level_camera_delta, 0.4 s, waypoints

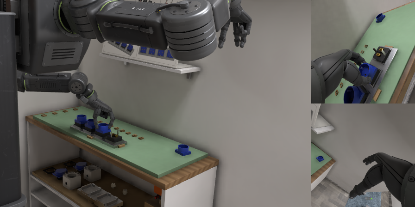R 215 95 1028, 0 100 0, 68 0 73, 81, tips 13 -11 103, 20 89 104, 5 90 105, -9 33 55, -18 33 50. L -180 480 1388, 1 100 0, -93 1 -37, 34, tips 12 -14 104, 21 -61 105, 5 -61 105, -8 -36 47, -18 -35 43. Base. Camera 550, 2 26 97, 100 -6 0

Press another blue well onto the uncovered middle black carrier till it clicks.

R499499500t500500500i500500500m500500500r500500500l500500500 L500496500500500500485t502479495i499510498m500509498r500500500l500500500 B500500500
